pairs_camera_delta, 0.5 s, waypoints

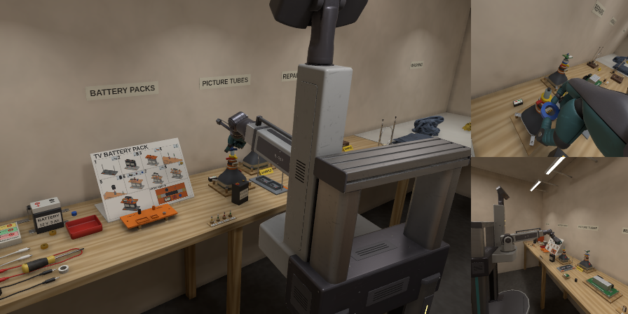R -29 -31 1693, -37 80 47, 41 -32 86, 11, tips 17 26 104, 17 72 105, 7 33 70, -8 29 64, -17 30 57. Base. Camera 1603, 2 -93 -35

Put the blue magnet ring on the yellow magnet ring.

position x=+28 y=-37 z=+42 rotation rx=+1.1 ry=-20.6 rz=-8.1 grip=-11 thumb thumb_x=+1 thumb_y=+3 thumb_z=-1 index index_x=+0 index_y=-3 index_z=-1 middle middle_x=+0 middle_y=+0 middle_z=+4 ring ring_x=-1 ring_y=+0 ring_z=+1 little little_x=+1 little_y=+0 little_z=+3
